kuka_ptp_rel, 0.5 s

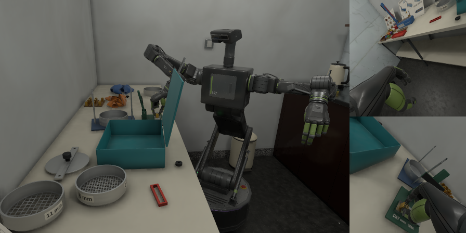R joints -50 138 50 125 75 -88 125, 434 -253 53, 0 -6 -100, 66 -75 4, 3, tips 17 35 124, 17 60 126, 6 45 62, -10 43 56, -22 41 51. L joints 100 79 -84 92 83 -70 16, 502 476 113, 0 0 -100, -100 -5 0, 40, tips 15 -19 125, 24 -74 126, 6 -74 125, -10 -40 66, -21 -39 60. Torso joints 304. Base. Camera 1446 423 477, -82 -46 -34, -49 87 3

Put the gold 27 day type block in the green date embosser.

R: PTP_REL {A1 -1.12, A2 0.40, A3 -0.62, A4 0.16, A5 -1.24, A6 0.68, A7 1.29}
R: GRIP(0.0)
L: GRIP(40.3)
